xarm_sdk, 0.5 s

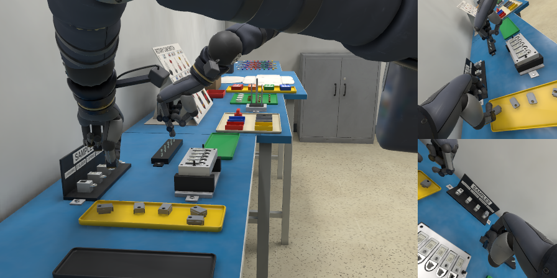R 575 -66 100, 11 -7 -99, 93 37 8, 0, tips 21 44 80, 17 48 125, 6 43 74, -10 40 66, -22 39 60. L 557 167 90, 0 0 -100, -56 83 0, 10, tips 18 -29 107, 17 -65 108, 6 -44 74, -10 -41 66, -21 -39 59. Base. Camera 73 739 331, 44 -86 -26, -89 -45 -1
right.set_servo_cartesian([574.6, -66.3, 99.9, 175.4, 6.2, 111.2])
right.set_gripper_position(0)
right.move_thumb(20.8, 43.7, 80.4)
right.move_index(17.1, 48.1, 124.6)
right.move_middle(6.2, 43.3, 74.2)
right.move_ring(-10.2, 40.3, 65.8)
right.move_little(-22.1, 38.7, 59.9)
left.set_servo_cartesian([556.8, 166.7, 89.7, 180.0, 0.1, -145.9])
left.set_gripper_position(93)
left.move_thumb(17.9, -28.8, 106.6)
left.move_index(17.5, -64.9, 107.9)
left.move_middle(6.4, -43.6, 73.7)
left.move_ring(-9.8, -40.7, 65.9)
left.move_little(-21.1, -38.6, 59.4)
base.move(0.0, 0.0, 0.0)

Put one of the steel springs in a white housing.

right.set_servo_cartesian([646.7, -126.5, 81.2, 179.5, 13.4, 113.0])
right.set_gripper_position(2)
right.move_thumb(20.8, 43.8, 80.0)
right.move_index(16.9, 48.5, 125.1)
right.move_middle(6.2, 43.3, 74.1)
right.move_ring(-10.1, 40.0, 65.8)
right.move_little(-22.0, 38.7, 59.8)
left.set_servo_cartesian([556.9, 166.7, 89.5, 180.0, 0.0, -145.9])
left.set_gripper_position(94)
left.move_thumb(17.9, -28.7, 106.9)
left.move_index(17.4, -64.6, 107.8)
left.move_middle(6.4, -44.1, 73.1)
left.move_ring(-9.9, -40.7, 66.1)
left.move_little(-20.8, -38.6, 59.4)
